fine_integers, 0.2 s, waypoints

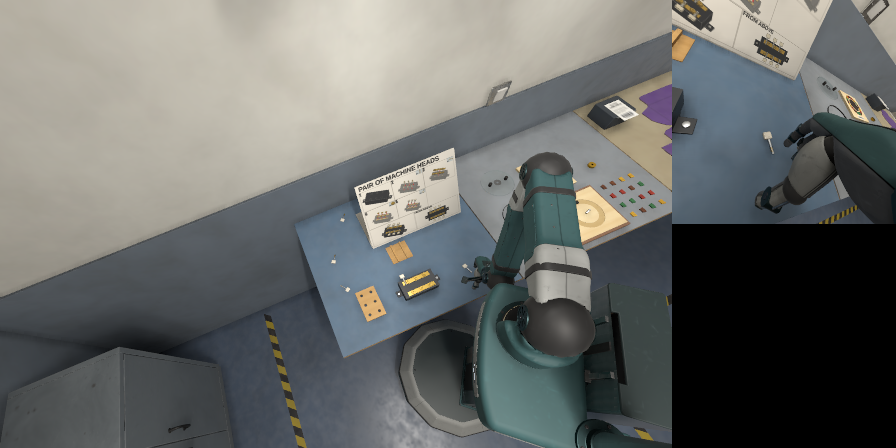R 92 -279 44, 2 12 -99, 2 -99 -12, 51, tips 15 2 125, 15 91 125, 6 44 74. Base. Camera 337 203 1205, 25 -43 -87, -95 -29 -13
9233,-27881,4398,-30221,-229,-359,5087,1542,159,12465,1455,9135,12497,607,4356,7402,0,0,0

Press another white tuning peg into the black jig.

9566,-27257,1898,-30221,-223,-345,5055,1525,164,12468,1460,9129,12501,609,4355,7344,10,0,6
